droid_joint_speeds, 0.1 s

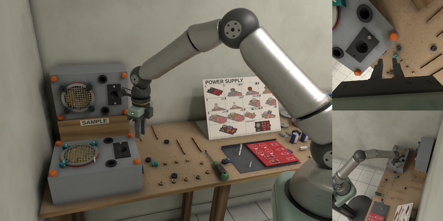R joints 18 44 5 84 -2 52 -7, 620 -143 165, 1 4 -100, -12 -99 -4, 23. Torso joints 566. Base. Camera 295 597 670, 26 -85 -45, -95 -31 4

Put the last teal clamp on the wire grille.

[0.19, 0.00, 0.14, 0.29, -0.20, -0.29, -0.69, 0.79, 0.000, 0.000, 0.000, 0.00]
